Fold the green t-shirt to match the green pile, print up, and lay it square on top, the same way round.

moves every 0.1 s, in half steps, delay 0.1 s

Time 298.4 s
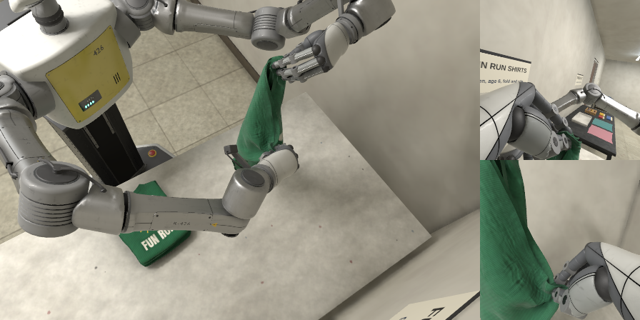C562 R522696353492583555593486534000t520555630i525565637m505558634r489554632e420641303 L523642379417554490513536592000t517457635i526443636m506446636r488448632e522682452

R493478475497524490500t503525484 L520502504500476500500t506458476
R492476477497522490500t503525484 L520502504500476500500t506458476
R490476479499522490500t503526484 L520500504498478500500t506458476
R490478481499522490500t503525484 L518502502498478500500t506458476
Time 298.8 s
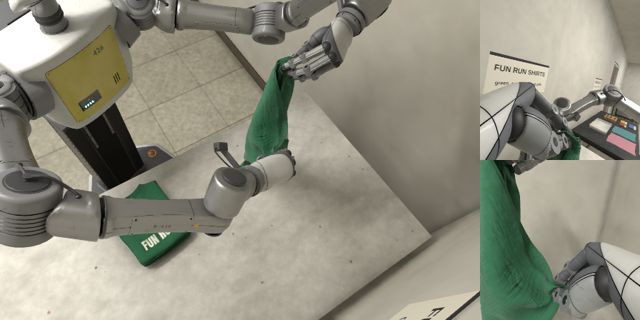C562 R522692348508584554596479519000t520555630i525565637m505558634r489554632e411637298 L528643379419554476497537593000t517457635i526443636m506446636r488448632e522684460

R486478482497524490500t503525484 L518502502498478500500t506458477
R484476484497524492500t503525484 L518502502498480498500t506458477
R483472486495524493500t503525484 L518500502496482496500t506458476
R483472488494524495500t503525485 L518500502497482494500t506458476
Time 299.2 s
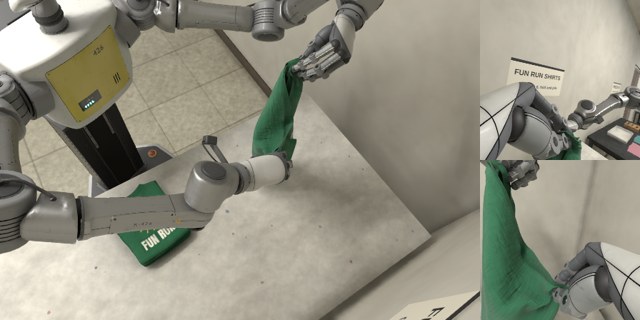C562 R520687344523584549596473500000t520555629i525565637m505558634r489554632e402632294 L533644379425555462483539591000t517457635i526443636m506446636r488448632e522686466

R485472488494524495500t503525485 L518502502497482494500t506458476
R485472488494524495500t503525485 L518502500497484494500t506458477
R485470488492524495500t503525485 L518504500497484494500t506458477
R485470488492524495500t503525485 L518502500497484494500t506458477
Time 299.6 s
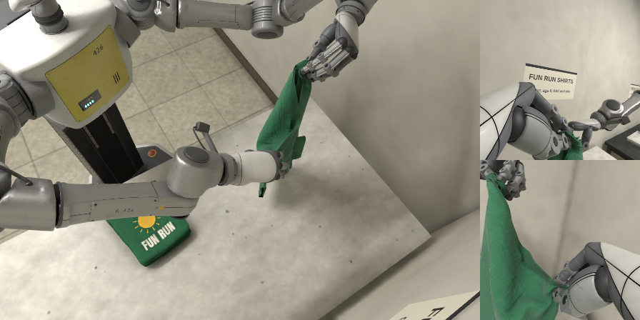C562 R518682341533585542594470487000t520555630i525565637m505558634r489554632e398625296 L538645379432556454475541588000t517457635i526443636m505446636r488448632e522688469

R485468488492524495500t503525484 L518502500497482494500t506458477
R483466488494524495500t503525485 L516502500499482494500t506458477
R483466488494524495500t503525485e485462523 L516504500499482494500t506458477
R485466488492524495500t503525485e488470521 L518504500497484494500t506458477
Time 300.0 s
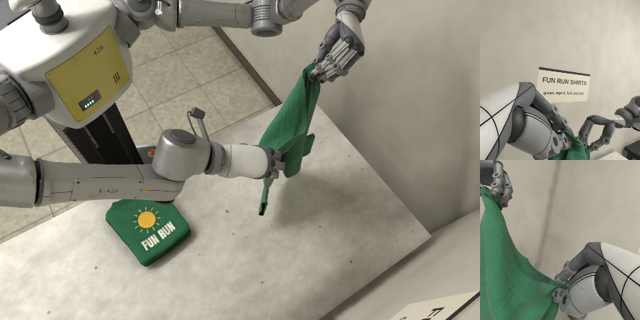C562 R516676338542585532590466472000t520555630i525565637m505558634r489554632e393614301 L543646379441559445466544583000t517457635i526443636m505446636r488448632e521689473

R485466488492524495500t503525485e492472521 L518506498497484494500t506458477
R485464490492524495500t503525485e492472521 L518506498497484494500t506458477
R487462491494524495500t503525484e494476519 L516504498497482492500t506459477
R487462491494524495500t503525484e496480518 L516504498497482492500t506459477
